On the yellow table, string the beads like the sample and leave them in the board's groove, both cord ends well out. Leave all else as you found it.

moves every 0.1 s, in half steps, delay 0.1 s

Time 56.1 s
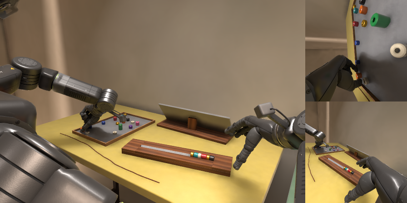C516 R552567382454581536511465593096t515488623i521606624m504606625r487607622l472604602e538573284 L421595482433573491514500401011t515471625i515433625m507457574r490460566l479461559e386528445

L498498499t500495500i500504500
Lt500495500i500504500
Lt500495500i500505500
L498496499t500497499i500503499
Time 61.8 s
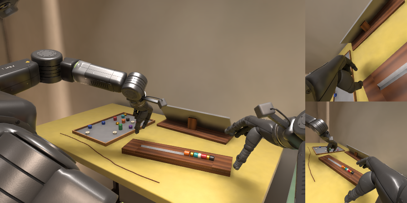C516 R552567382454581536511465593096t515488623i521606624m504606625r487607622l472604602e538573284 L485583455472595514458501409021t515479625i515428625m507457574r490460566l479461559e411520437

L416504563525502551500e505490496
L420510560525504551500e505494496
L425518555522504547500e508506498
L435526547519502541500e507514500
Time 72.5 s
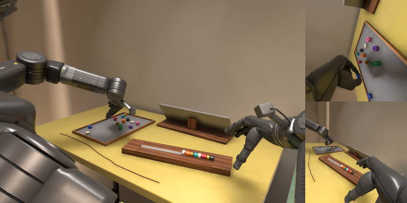C516 R552567382454581536511465593096t515488623i521606624m504606625r487607622l472604602e538573284 L452583492443577529456501410006t515469625i516440626m506456571r490460563l478461557e393522443

L588492409475496449500
L585492409475496449500e510508499
L585494409477496450500e513508499
L585494409477498450500e513512499
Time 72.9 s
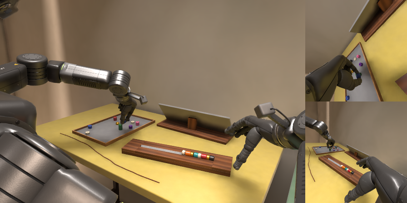C516 R552567382454581536511465593096t515488623i521606624m504606625r487607622l472604602e538573284 L471583474472595514458501409006t515469625i516440626m506456571r490460563l478461557e394524443

L586498408475498449500e514524500
L585498409475498449500e514528500
L585500409475498449500e520534498
L585500409477498450500e523538498
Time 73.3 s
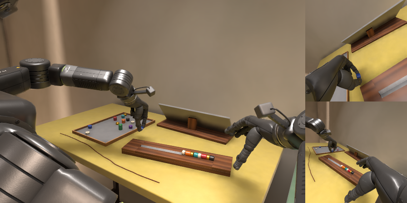C516 R552567382454581536511465593096t515488623i521606624m504606625r487607622l472604602e538573284 L490583455506600498460501409006t515469625i516440626m506456571r490460563l478461557e397527442

L585502409477498450500e527544495
L584510411476498452500e531552491
L584520416477498455500e537560486
L573530425481498459500e537562483
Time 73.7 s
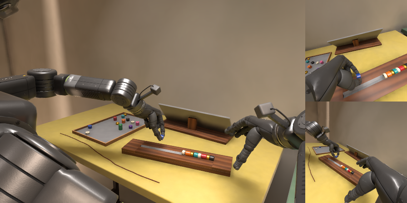C516 R552567382454581536511465593096t515488623i521606624m504606625r487607622l472604602e538573284 L509584436539591483461499408006t515469625i516440626m506456571r490460563l478461557e402535442

L558534442486498470500
L537528464491498480500
L517516485
L506508494
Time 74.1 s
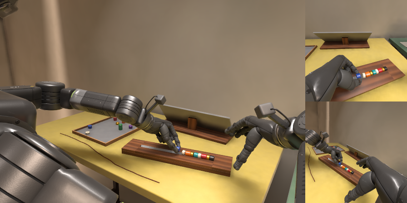C516 R553567382454581536511465593096t515488623i521606624m504606625r487607622l472604602e538573284 L521590426554580475462498408006t515469625i516440626m506456571r490460563l478461557e408546438

L505502496
L508502495
L507500497
hold
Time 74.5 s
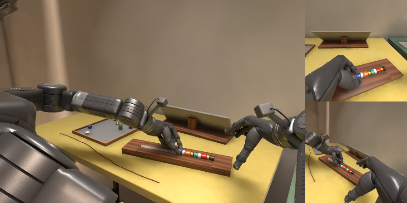C516 R552567382454581536511465593096t515488623i521606624m504606625r487607622l472604602e538573284 L522591425555580476462498408006t515469625i516440626m506456571r490460563l478461557e410548437

L498498499
hold
hold
L499498502
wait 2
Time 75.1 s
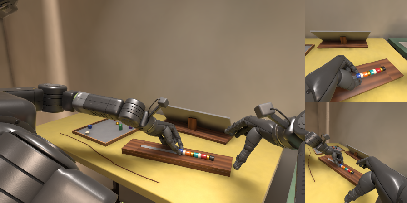C516 R552567382454581536511465593096t515488623i521606624m504606625r487607622l472604602e538573284 L523591425555580476462498408006t515469625i516440626m506456571r490460563l478461557e411548437

L497496501
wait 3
L497498501501500503500t499497499i500502499m500500499l501500499
L498498499503500507500t500499500i500501500l500500499
L498496499t500501500i500499500m500500501l500500501
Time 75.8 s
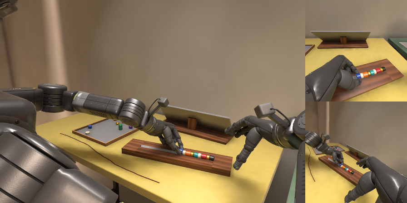C516 R552567382454581536511465593096t515488623i521606624m504606625r487607622l472604602e538573284 L523591425554580476462498408006t515469625i516440626m506456571r490460563l478461557e411548437

Lt501502500i500499500m500500501l500500501
Li500498500
L498496499t500502500i499497500
L498486499t500505500i499493500r500500501
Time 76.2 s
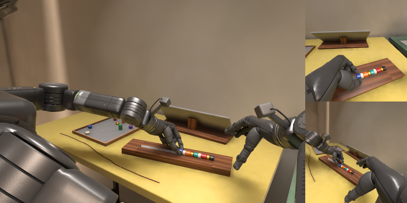C516 R552567382454581536511465593096t515488623i521606624m504606625r487607622l472604602e538573284 L523591425552582477462498408009t515471625i516439626m506456572r490460563l478461558e412547437

L497476501502500501500t500509500i500489500m500500501r500500502l500500501
L490462508503500507500t500506500m500500502r500500502
L481458519506500513500i500495500r500500502l501500501e499458506
L465464537510500525500l501500501e496448507
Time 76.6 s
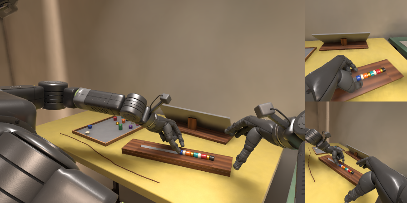C516 R552567382454581536511465593096t515488623i521606624m504606625r487607622l472604602e538573284 L522587426551583477462498407021t515479625i515429626m506456573r490460564l478461558e412544437

L447478554515500536500e494446506
L434488572520500548500e493446503
L424494580523500554500e498450499
L422494583525500558500e503456495
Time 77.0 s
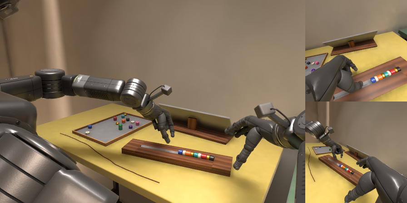C516 R552567382454581536511465593096t515488623i521606624m504606625r487607622l472604602e538573284 L512583436531594486463498407022t515479625i515427626m506456574r490460566l479461559e410534438

L421496585525502558500e510462492
L421498585526502561500e514468490
L421500585525500558500e516476489
L421500585527500559500e519484488
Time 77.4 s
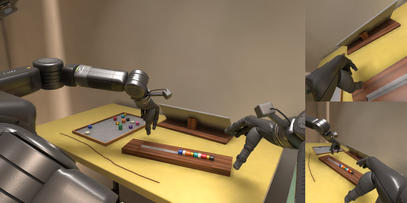C516 R552567382454581536511465593096t515488623i521606624m504606625r487607622l472604602e538573284 L496583454491600502462499407023t515479625i515427626m506456574r490460566l479461559e411526437

L421500585527500559500e522490488
L422504583525500558500e524500489
L422508583525500558500e518508490
L425520578524500553500e519518493
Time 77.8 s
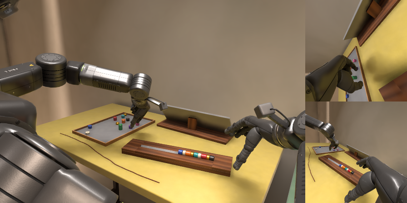C516 R552567382454581536511465593096t515488623i521606624m504606625r487607622l472604602e538573284 L479583471453586518463499407023t515479625i515427626m506456574r490460566l479461559e414524435

L435530566521500546500
L453534548515500533500
L469530530509502520500
L484522514504502509500
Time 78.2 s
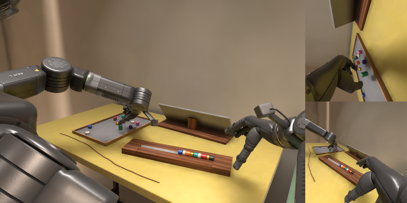C516 R552567382454581536511465593096t515488623i521606624m504606625r487607622l472604602e538573284 L465588485429564528463500407022t515479625i515427626m506456574r490460566l479461559e417528434

L492510505502500504500
hold
L498500499
hold
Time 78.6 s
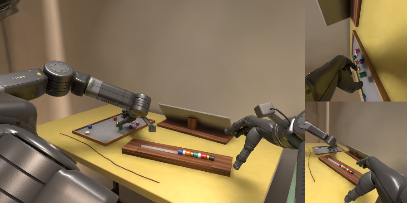C516 R552567382454581536511465593096t515488623i521606624m504606625r487607622l472604602e538573284 L464591487426560530463500407022t515479625i515427626m506456574r490460566l479461559e418531434

hold
hold
L497508498t500493500i500506500
L497518498
L497522498t500493500i500507500
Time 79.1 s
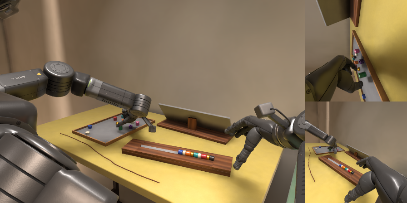C516 R552567382454581536511465593096t515488623i521606624m504606625r487607622l472604602e538573284 L464591487426560530463500407020t515478625i515429626m506456574r490460566l479461559e418531434

L497516501t500494500i500507500
L497508501t500495500i500507500
Lt500494500i501507500
L498498499
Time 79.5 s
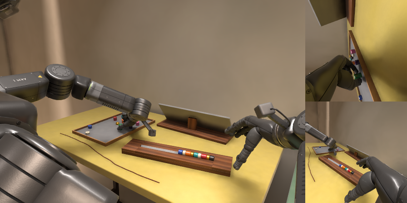C516 R552567382454581536511465593096t515488623i521606624m504606625r487607622l472604602e538573284 L463595487426560530463500407007t515469625i515438626m506456574r490460566l479461559e419533434

Lt500496498i500505498r500500499
Li500504498m500501498r500500498l500500499
L498496499l500500498
L498482499m500500497r500500498
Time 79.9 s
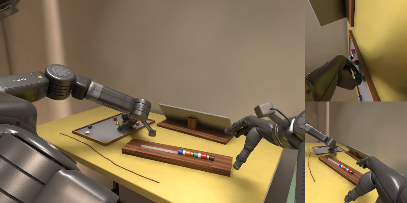C516 R552567382454581536511465593096t515488623i521606624m504606625r487607622l472604602e538573284 L463595487426560530463500407006t515469625i515440626m506456573r490460565l479461559e419534434

L498464499
L503446492497500493500
L509440482494500487500
L524448466490500475500
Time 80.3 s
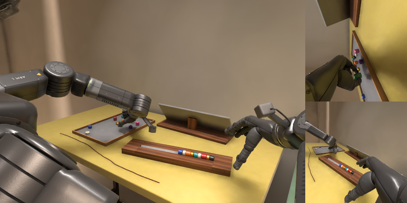C516 R552567382454581536511465593096t515488623i521606624m504606625r487607622l472604602e538573284 L464590486427561529463500407006t515469624i515439626m506456571r490460563l479461557e417530435

L539468449486500463500
L551482433480500452500
L558488426476500445500
L561492422475500442500e476498511
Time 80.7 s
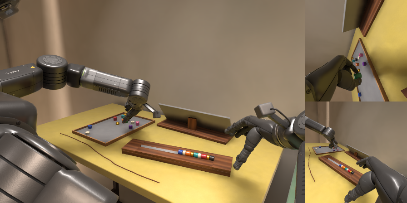C516 R552567382454581536511465593096t515488623i521606624m504606625r487607622l472604602e538573284 L472583477443579523462500407006t515469624i515439626m506456571r490460563l479461557e413525436

L561494422475498442500e476506511
L559494421475498442500e476512511
L559498421474500444500e475522513
L559496421475500442500e478530512
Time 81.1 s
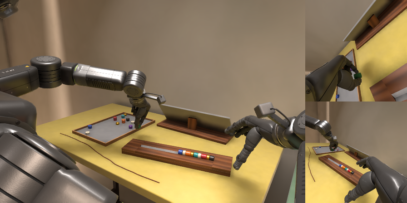C516 R552567382454581536511465593096t515488623i521606624m504606625r487607622l472604602e538573284 L486583461479597508463500407006t515469624i515439626m506456571r490460563l479461557e408526439

L559500421475500442500e479536511
L561500422475500442500e483540508
L561504422475500442500e487550506
L560516424476500445500e496562502
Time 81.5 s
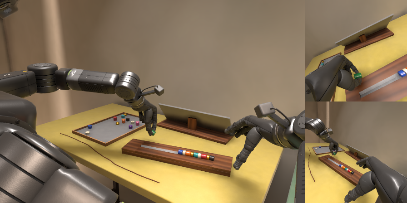C516 R552567382454581536511465593096t515488623i521606624m504606625r487607622l472604602e538573284 L500583445518598492462499407006t515469624i515439626m506456571r490460563l479461557e403532441

L558526430477500450500e502568497
L548534443482500461500e507566493
L536532459488500471500e508554491
L519522477493500484500
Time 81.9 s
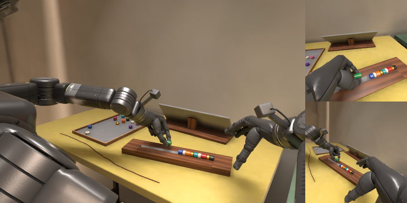C516 R552567382454581536511465593096t515488623i521606624m504606625r487607622l472604602e538573284 L513587431549584478462498408006t515469624i515439626m506456571r490460563l479461557e404544441

L508512491
L504504498499500497500t501497500l500499499
L507504497
L508502495
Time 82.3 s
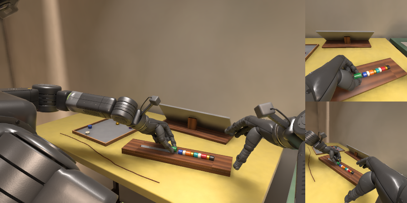C516 R552567382454581536511465593096t515488623i521606624m504606625r487607622l472604602e538573284 L517591427555580475462498408006t515469624i515440626m506456571r490460563l479461557e405549440

L505498496
hold
hold
hold
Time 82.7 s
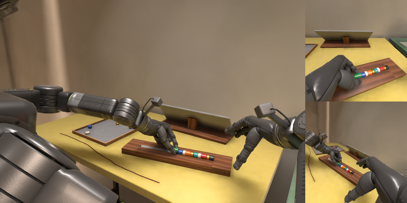C516 R552567382454581536511465593096t515488623i521606624m504606625r487607622l472604602e538573284 L518591427555580475462498408006t515469625i515440626m506456571r490460563l478460556e406549439

hold
L498498499502500504500i500502499
L498498499505500508500t500499500i500501500
Lt500501500i500499500
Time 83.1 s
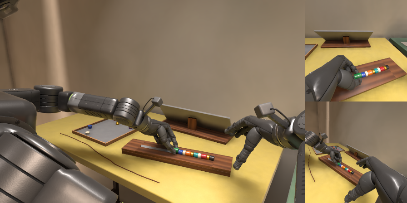C516 R552567382454581536511465593096t515488623i521606624m504606625r487607622l472604602e538573284 L518591427554581476462498408006t515469625i515439625m506456571r490460563l478460556e406549439

Lt500502500i500499500
Lt500502500i500498500
L497494501t500503500i500497500
L498486499t500505500i499494500m500500501l500500501
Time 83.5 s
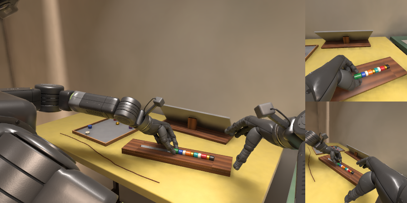C516 R552567382454581536511465593096t515488623i521606624m504606625r487607622l472604602e538573284 L518591427552582477462498408009t515471625i516438626m506456571r490460563l478460556e407548439

L497474501t500508500i499490500m500500502r500500502
L487464506501500506500l500501502
L473458516504500512500m500500502r500500502l501501502
L450464535511502521500i500499500e480450513
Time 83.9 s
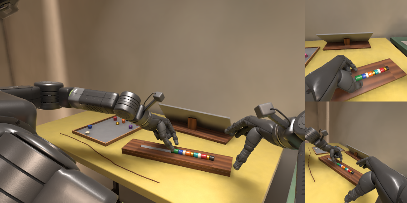C516 R552567382454581536511465593096t515488623i521606624m504606625r487607622l472604602e538573284 L517586428550583477462498408022t515479625i515428626m506456572r490460565l478461558e407546439

L429478550516502531500t500500499r500500501e470446514
L409488566519502541500m500500501e463448514
L398492573522504547500e459450512
L390496577523504550500e461452509
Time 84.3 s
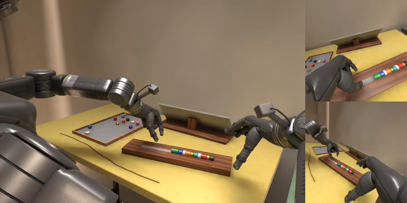C516 R552567382454581536511465593096t515488623i521606624m504606625r487607622l472604602e538573284 L502583439530594487461500408022t515479624i515428626m507456574r490460566l479461559e401536442

L390496577525502551500
L391498576525502551500
L391500576525502551500
L393500577523502550500e470472502
